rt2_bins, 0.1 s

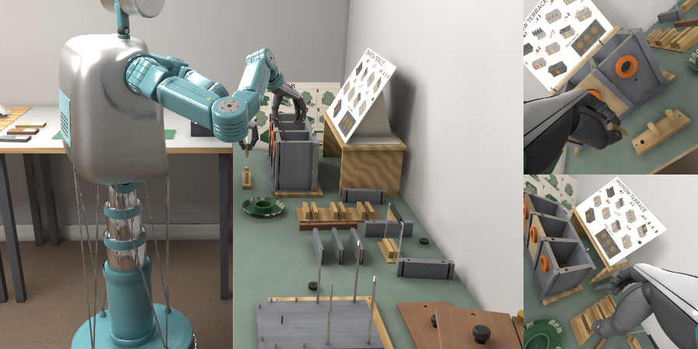R 461 -311 303, 0 0 -100, 100 1 0, 60, tips 15 9 124, 24 84 126, 7 84 125. L 477 5 126, 1 -1 -100, -93 36 -2, 5, tips 15 -36 124, 24 -57 126, 6 -56 125. Base. Camera -421 -1787 788, 44 82 -36, 88 -47 2

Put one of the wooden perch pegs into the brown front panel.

0 128 128 128 128 128 128 95 128 128 128 128 128 128 128 128 128 130 132 129 114 132 143 255 128 127 128 128 129 127 128 128 128 128 128 128
